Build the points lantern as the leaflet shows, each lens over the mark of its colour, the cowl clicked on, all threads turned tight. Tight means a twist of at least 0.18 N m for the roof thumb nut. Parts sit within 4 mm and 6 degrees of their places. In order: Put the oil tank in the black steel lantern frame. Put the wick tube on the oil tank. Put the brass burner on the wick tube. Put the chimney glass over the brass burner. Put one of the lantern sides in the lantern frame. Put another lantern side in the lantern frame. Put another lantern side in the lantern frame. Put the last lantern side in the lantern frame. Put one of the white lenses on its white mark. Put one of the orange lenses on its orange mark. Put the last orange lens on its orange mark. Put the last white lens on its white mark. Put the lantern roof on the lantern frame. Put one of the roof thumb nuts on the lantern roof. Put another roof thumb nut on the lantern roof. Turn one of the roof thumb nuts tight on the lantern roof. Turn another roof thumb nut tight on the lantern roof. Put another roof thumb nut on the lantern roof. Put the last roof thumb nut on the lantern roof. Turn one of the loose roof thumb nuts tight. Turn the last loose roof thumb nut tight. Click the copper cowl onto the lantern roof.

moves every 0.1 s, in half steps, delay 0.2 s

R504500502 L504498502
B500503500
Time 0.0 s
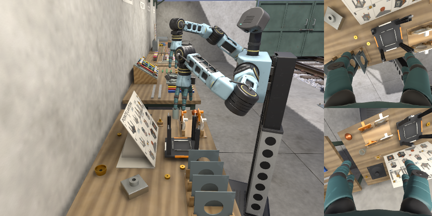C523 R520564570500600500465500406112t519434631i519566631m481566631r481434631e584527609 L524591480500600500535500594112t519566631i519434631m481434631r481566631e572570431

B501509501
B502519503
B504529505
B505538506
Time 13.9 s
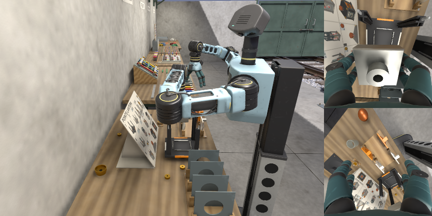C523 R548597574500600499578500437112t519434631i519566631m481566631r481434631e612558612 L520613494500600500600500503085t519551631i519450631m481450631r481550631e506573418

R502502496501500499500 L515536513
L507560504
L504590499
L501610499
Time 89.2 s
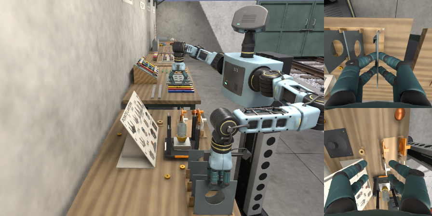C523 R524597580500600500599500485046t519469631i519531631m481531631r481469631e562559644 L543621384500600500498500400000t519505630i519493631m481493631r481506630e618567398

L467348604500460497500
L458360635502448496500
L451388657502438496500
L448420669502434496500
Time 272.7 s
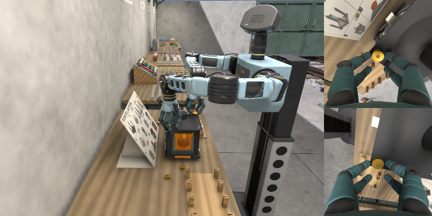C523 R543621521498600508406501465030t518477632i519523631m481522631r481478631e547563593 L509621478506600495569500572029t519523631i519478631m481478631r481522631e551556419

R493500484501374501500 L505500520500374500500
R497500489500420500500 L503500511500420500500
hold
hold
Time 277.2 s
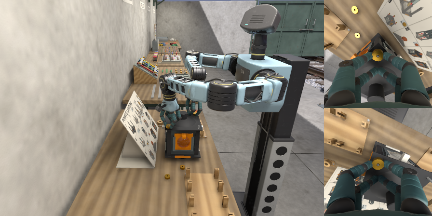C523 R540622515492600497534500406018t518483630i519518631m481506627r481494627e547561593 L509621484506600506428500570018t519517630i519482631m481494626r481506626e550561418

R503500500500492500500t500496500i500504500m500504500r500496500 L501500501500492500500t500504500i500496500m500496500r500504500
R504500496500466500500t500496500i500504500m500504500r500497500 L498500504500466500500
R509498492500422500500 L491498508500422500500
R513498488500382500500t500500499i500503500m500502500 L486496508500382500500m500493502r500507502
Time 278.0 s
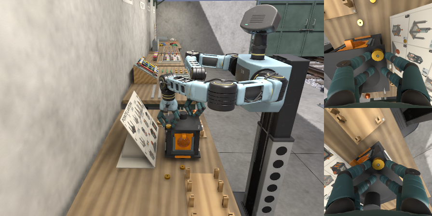C523 R542621513496600493586500449029t518479630i519523631m481512628r481489628e547562593 L507621485501600509400500509028t519521630i519478631m481484629r481516629e550561418

R524500502499348501500m500506502 L483498488500348500500e498488504
R522500509500348500500r500496501 L486498486500348500500
R521500513500346500500 L490498481500348500500
R518498516500346500500 L495500480500348500500m500499500r500501500
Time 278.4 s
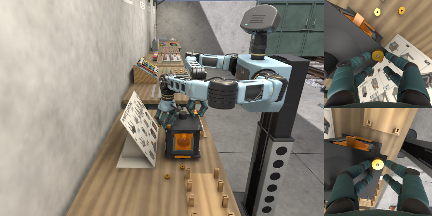C523 R546621513503600492595500533028t518478631i519522631m481521631r481479631e547563593 L503621484494600506429500430029t518523631i519478631m481479631r481521631e550560418

R515498519500346500500 L499500479500348500500e498492504
R509500521500348500500m500501500 L505498479499346501500e498492504
R505500523500348500500 L509498480499346501500e498492504
R501500524500348500500 L514498483500348500500e498492504
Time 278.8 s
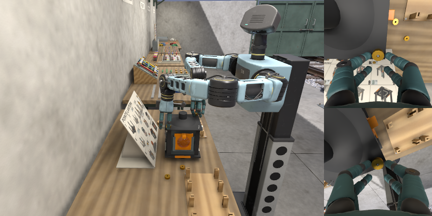C523 R548621515508600497535500594028t518478631i519522631m481522631r481478631e547564593 L502621480492600500508500400029t518523631i519478631m481478631r481522631e551558418

R497498523500348500500 L519498485500348500500e498494504
R491500520500348500500 L521498488500348500500e498494504
R487500518500348500500 L523500492500348500500e498496504
R483500514500346500500 L523500498500348500500e497498506
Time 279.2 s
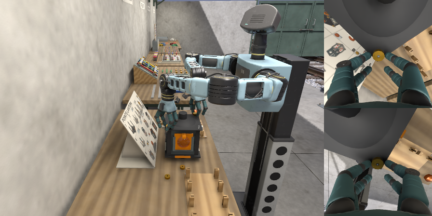C523 R548621519508600504451500587028t518478631i519522631m481523631r481478631e547564593 L504621477495600494582500442029t518523631i519478631m481478631r481522631e551557419

R481498510500346500500 L524498502500348500500e497498506
R480498505500346500500 L523498506499346499500e497498506
R480498500500348500500 L522498512499346499500e497498506
R482500495500348500500 L520500515500348500500e497496506
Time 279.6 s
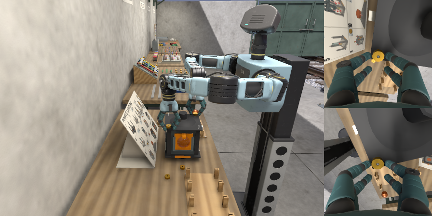C523 R545621521502600509402500518028t518478631i519522631m481523631r481478631e547564593 L507621476502600492597500525029t518523631i519478631m481478631r481522631e551556419

R483500491500348500500 L517500517499348501500
R485500487500348500500 L511500520499348501500
R489500483500348500500 L508500523500348500500
R493500484500372500500 L504500521500374500500
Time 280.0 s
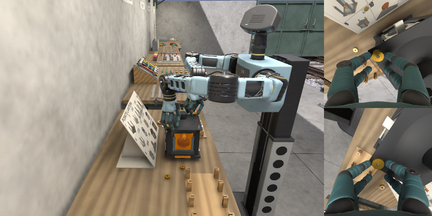C523 R541621520495600507423500436028t518478631i519522631m481523631r481478631e547563593 L510621479507600496543500590029t518523631i519478631m481478631r481522631e551555419

R496500490499418501500 L504500513500420500500
hold
hold
L501498501500498500500
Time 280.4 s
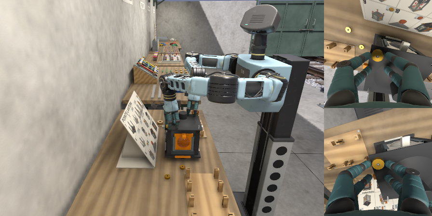C523 R540622518492600502478500402028t518478631i519522631m481523631r481478631e547563593 L511621482508600502478500598029t518523631i519478631m481478631r481522631e550556419

Lr500501500
hold
Rt500506500i500495500m500494500r500506500 Lt500493500i500506500m500506500r500494500
R503500500501504499500t500504499i500497499m500496499r500504499 L503500500500502500500t500496499i500504499m500504499r500496499
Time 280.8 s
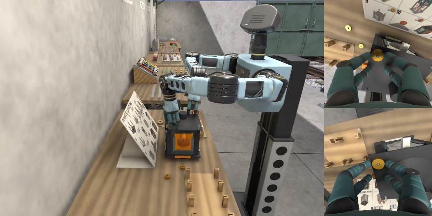C523 R540622518492600502481500402028t518478631i519522631m481523631r481478631e547563593 L511621482508600502476500597029t518523631i519478631m481478631r481522631e551556419

R506498500501508499500t501511496i500483494m500483494r500517494 L504500499500506500500t500488496i500518494m500518494r500482494
R504498502501510499500t501520491i500469485m500470485r500529485 L504500499501508501500t500481490i500531484m500529485r500471485
R504498502500516500500t500526487i500461477m500464478r500536478 L503498497501514501500t500474486i500539476m500535478r500465478e498492504
R507498507500546500500t500525487m500475484r500525484 L503498494500544500500t500476487m500524484r500476484
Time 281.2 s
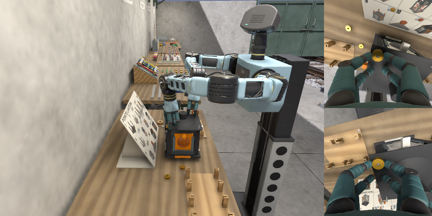C523 R540622518492600502478501402020t518482630i519518630m481513628r481488628e547564593 L511621482508600502478500598020t518518630i519482631m481488628r481512628e551556419

R511498512500582500500t500526486m500476484r500524484 L503498489500582500500t500474487i500539476m500524484r500476484
R514498514500614500500t500526487i500462477e500496500 L500498483500614500500
R517498514500632500500e500498500 L496498482501630501500t500475488
R521498513500640500500e500498497 L493498481501638501500
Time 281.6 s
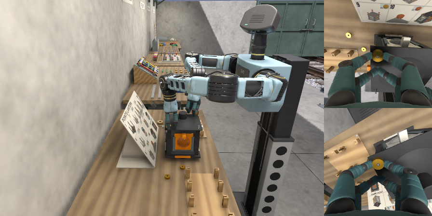C523 R540622519493600504451501413018t518484630i519517630m481505626r481495625e547564593 L511621480509600499507500600018t518516629i519482630m481495625r481505625e551555419

R522498509500644500500e500502500 L489498483500642500500
R524498505500646500500e500502500 L486498486500642500500
R524498502500646500500 L483498491500642500500
R523498498500644500500 L480498494500642500500e500504500
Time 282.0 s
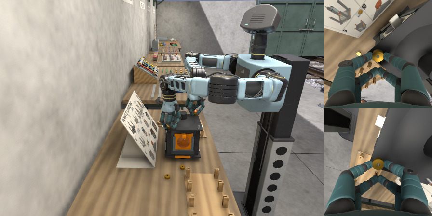C523 R543622521498600508403500474018t518484630i519517630m481505626r481495626e547563593 L509621477506600494575500566018t518517630i519483630m481495626r481505626e551556419

R521498493499644499500 L482498498500642500500e499504501
R520498489499644499500 L480498502500642500500e500500500
R517498486499644499500 L481498507500642500500e499502501
R514498483500644500500 L483498511500642500500e499504501
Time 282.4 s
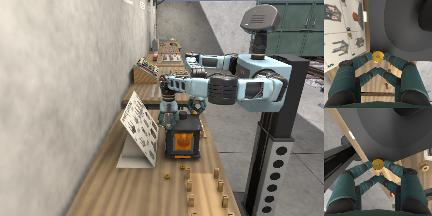C523 R547622521504600507416500554018t518484630i519517630m481505626r481495626e547564593 L506621476499600492600500491018t518517630i519483630m481495626r481505626e551557419

R510498482500644500500 L486498514500642500500e499504501
R506498480500644500500 L490498518500642500500e499506501
R500498480499644499500 L492498521500642500500e499506501
R496498482499644499500 L497498523500642500500e499508501
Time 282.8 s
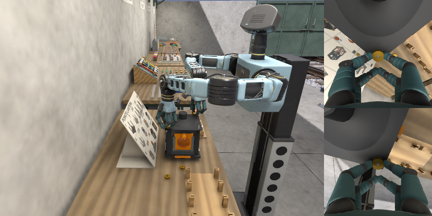C523 R549622517508600501482500598018t518484630i519517630m481505626r481495626e547564593 L503621478494600495562500421018t518517630i519483630m481495626r481505626e550557419

R495498483500640500500 L500498523500642500500e499506501
R493498487500624500500 L505498523500642500500e499506501
R493498490500604500500 L509498521500638500500
R493498493499588501500 L511498517500622500500
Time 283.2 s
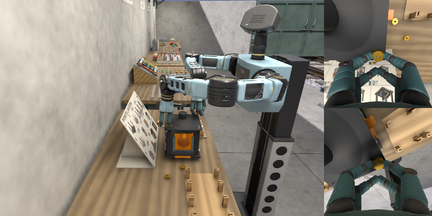C523 R548622514507600495559500581017t518484630i519517630m481505626r481495626e547564593 L502622481492600501485500401017t519517630i519483630m481495626r481505626e550558419

R493498496499582501500 L511498514500604500500
R492498497499580501500 L511498512500588500500
R492498497500580500500 L513498507500582500500
R492498500500580500500 L514498506500580500500e500500500
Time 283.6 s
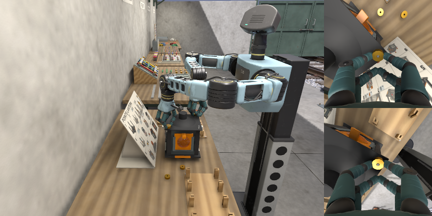C523 R546622512503600492591500541017t518483630i519517630m481505626r481495626e547563593 L503622484494600506426500433017t519517630i519483630m481495626r481505626e550560418

R492498500500580500500 L514498506500580500500
R491498503500580500500 L514498503500580500500
R491498503500576500500 L514498503500580500500
R494498503500556500500 L516498502500580500500
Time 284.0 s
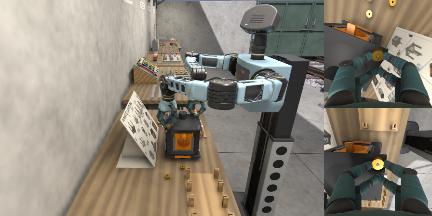C523 R544622512500600492600500497017t517483630i519517630m481505626r481495626e547563593 L505622485497600508404500472017t519516630i519483630m481495626r481505626e550560418

L514498500500576500500
L511498500500556500500
Ri500462476
hold
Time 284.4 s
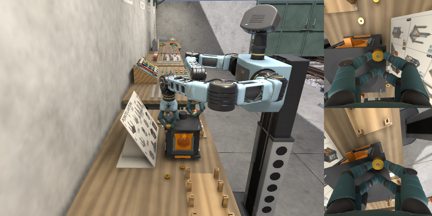C523 R543622512498600492595500469018t516483630i519517630m481505626r481495626e547563593 L507622485501600508401500515018t520516630i519483630m481495626r481505626e550561418

hold
Li501539475
hold
Rt501514495i499478490m500487493r500513493 Lt499487495i501522490m500513493r500487493
Rt500499500i500501500m500499500r500499500 L503496500t500499500i500499500m500499500r500499500
R503496500t500498500i500502500m500502500r500498500 Lt500502500i500498500m500498500r500502500
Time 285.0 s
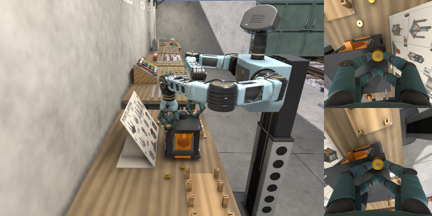C523 R543622512497600492595500469018t516483630i519517630m481505626r481495626e547563593 L507621485502600508403500523018t520517630i519483630m481495626r481505626e550562418

Rt500496500i500504500m500504500r500496500 L503494500t500504500i500496500m500496500r500504500
R503494500t501492500i500508500m500512502r500489502 Lt499509500i500492500m500489502r500512502
Rt501490500i500508500m500515503r500485503 Lt499510500i500492500m500485503r500515503
R501488501t502495501i500505501m500514504r500485504 L501490501t499505501i500495500m500486504r500515504
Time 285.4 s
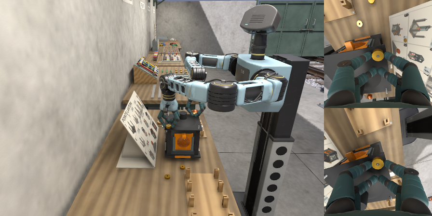C523 R543621512497600492595500468025t516479630i519521631m481508626r481492626e547563593 L507621485502600508403500524025t520520630i519479631m481491626r481508626e550562418

R501476501m500510503r500489503 L501480501m500490503r500511503
R503448506m500507502 L501468501m500493502e500482503
R503414514r500496501 L503456500r500504501e501476501
R505392540501502501500 L512456489503498500500
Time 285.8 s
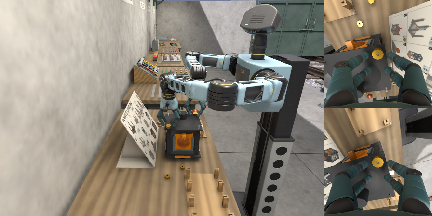C523 R543619512497600492595500468038t518473631i519527631m481523630r481476630e547562593 L507619485502600508403500524038t519527631i519473631m481477630r481524630e550561418

R507388574503502500500 L522466468509492497500
R512408613504504499500m500501500 L542482434518484496500
R513438646506504497500 L562494397528476495500
R515468666506506497500 L575502376534472495500
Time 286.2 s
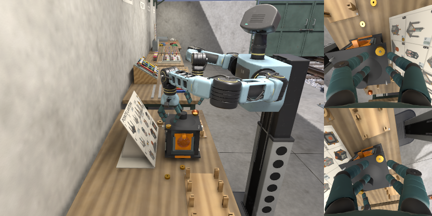C523 R543602520497600493594501467038t519473631i519527631m481526631r481474631e550555598 L509613482502599511402500522038t519527631i519473631m481474631r481526631e552558416

R516486676507506496500 L575512376534474495500
R516496679509506497500 L561532402527478496500
R515500683509504497500 L539562437
R513502679509504497500 L520594469506492497500
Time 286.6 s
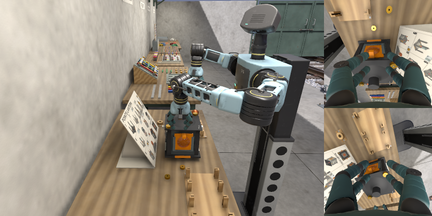C523 R545596546497600495593501464038t519473631i519527631m481527631r481473631e564555619 L520613463501596529400499507038t519527631i519473631m481474631r481527631e571563396

R511502670507504496500 L509620489501498499500e506524497
R511502642507504496500 L503636503e487526507
R511502606506504497500 L503642514500500500500e474532514
R509500567 L504640524e463540522
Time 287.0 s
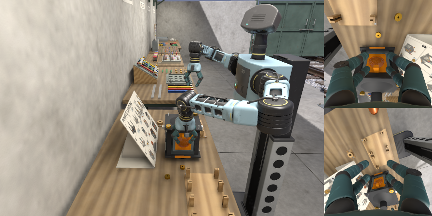C523 R547596575499600498592500462038t519473631i519527631m481527631r481473631e588560635 L523629458501594534400500503038t519527631i519473631m481474631r481527631e581567390

R505500534 L505634531e457540527
L502612531
R501500504503500500500 L502582526
L502550517
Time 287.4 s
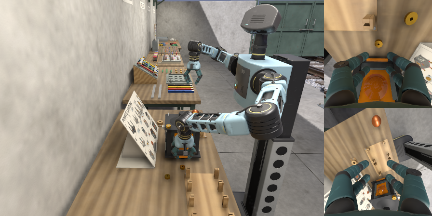C523 R548596586499600499592500461038t519473631i519527631m481527631r481473631e600562639 L524652462502594534400501503038t519527631i519473631m481474631r481527631e576573393

L503524509
hold
hold
hold
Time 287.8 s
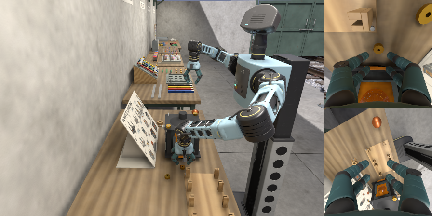C523 R548596586499600500592501461038t519473631i519527631m481527631r481473631e600562639 L524661465501594534400500503038t519527631i519473631m481474631r481527631e572577397

hold
hold
R503500497
hold
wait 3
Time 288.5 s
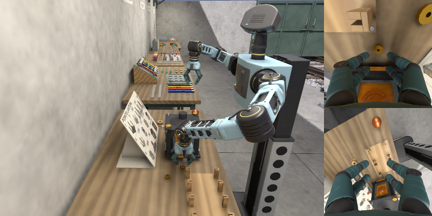C523 R548597586499600500592501461038t519473631i519527631m481527631r481473631e600562639 L524661465501594534400500502038t519527631i519473631m481474631r481527631e572577397

L501512499t500497499i500504499m500504499r500496499
L501524499t500490497i500514496m500514496r500486496
L501530499t500496499i500505499m500506499r500494499
L500526500t500490498i500515496m500515496r500485496
L500516500t500504502i500494502m500494502r500506502
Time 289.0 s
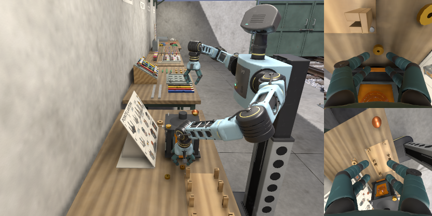C523 R548597586499600500592501461038t519473631i519527631m481527631r481473631e600562639 L523663465501594534400500502030t519523630i519477630m481478630r481523630e572577397

hold
Lt500507502i500492503
Lt500503500i500496501
R501498499 Li500499501
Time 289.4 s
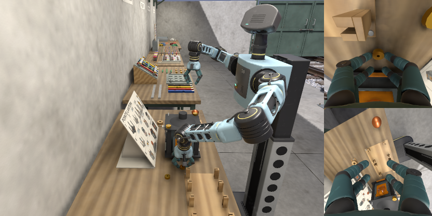C523 R548597586499600500592501461038t519473631i519527631m481527631r481473631e600562639 L523666465501594534400500502028t519522631i519478630m481481630r481519630e571579398

hold
Lt500490500i500505500m500505500r500496500
Li500506499
Lt500495500i500506499r500496500
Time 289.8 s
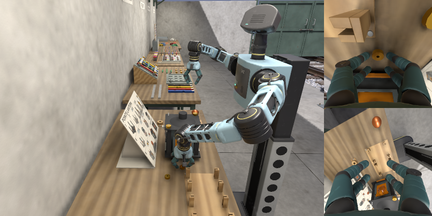C523 R548597586499600500592501461038t519473631i519527631m481527631r481473631e600562639 L523666465501594534400500502034t519525631i519475632m481476631r481524631e571579398

Lt500497500i500506500m500505500r500496500
Lt499500500i500501500m500504500r500496500
Lr500496500
L503500500t500495498i500508497m500505498r500495498
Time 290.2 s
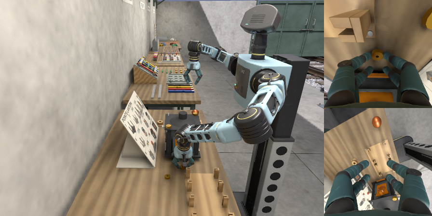C523 R548596586499600500592501461038t519473631i519527631m481527631r481473631e600562639 L523666465501594534400500502022t519518631i519480631m481482631r481519631e571579398

Lt500490496i500516494m500511495r500489495
Lt500486495i500521492m500517493r500484493
Lm500513494
L503490497i500520492
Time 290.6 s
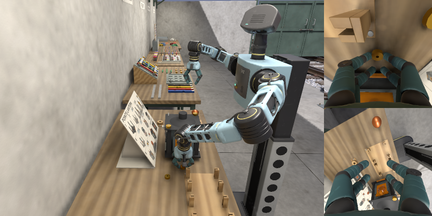C523 R548597586499600500592501461038t519473631i519527631m481527631r481473631e600562639 L523666465501594534400500502020t518516631i519481631m481490628r481511628e571579398

L502478493
L502450484
L501416475
L501384469
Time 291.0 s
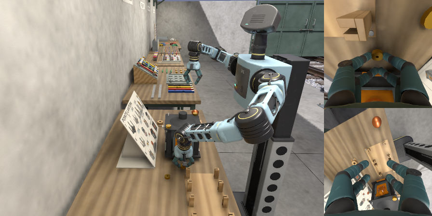C523 R548597586499600500592501461038t519473631i519527631m481527631r481473631e600562639 L523664464501594534400500502019t518516631i519481631m481495626r481507626e571578397

L501360466
L502348473e539452474
L500342483e529452481
L502340496
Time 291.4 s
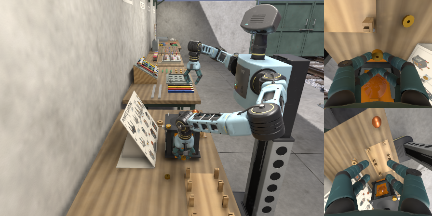C523 R548596586499600500592501461038t519473631i519527631m481527631r481473631e600562639 L523646459500594534400500502019t518516631i519481631m481495626r481507626e577573393

L500340503
L495350521501498499500
L489370549501496499500
L480400589500494500500
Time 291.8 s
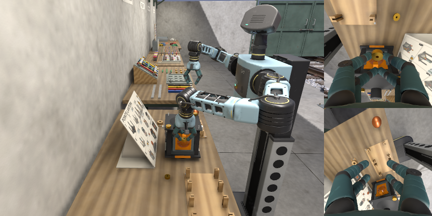C523 R548597586500600500592501461038t519473631i519527631m481527631r481473631e600562639 L523619458500594534400499502019t518516631i519481631m481495626r481507626e582566390

L468436631500490500500i499520492e400464566
Re501496499 L460466663500488500500i499520492
L455486682500486500500i499520492
L455498687500486500500i499520492
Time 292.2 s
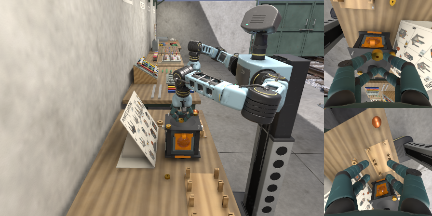C523 R548596586499600501592501461038t519473631i519527631m481527631r481473631e600562639 L519604473499594534400500498019t518516631i519481631m481495626r481507626e572561395

L455508687501484501500i498520492
L460524672503486503500i498520492
L466546646503488503500i498520492
L477560608503490503500i498520492e458520595
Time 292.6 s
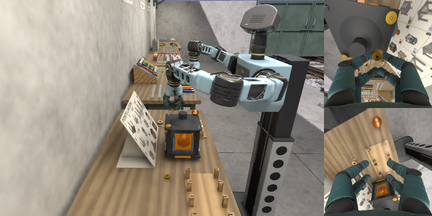C523 R548597586499600500592501461038t519473631i519527631m481527631r481473631e600562639 L511604503497594533401500490019t518516631i519481631m481495626r481507626e553556416

L487556565i498520492
L495540530t501488495i498520492
L498522507i498520492
Li498520492
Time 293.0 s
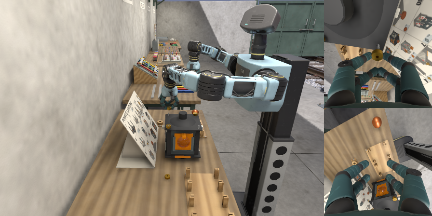C523 R548597586499600500592501461038t519473631i519527631m481527631r481473631e600562639 L507612521495594533401500485019t518516631i519481631m481495626r481507626e544558433

Li498521492
L501500499i498521492
Li498521492
Li498521492
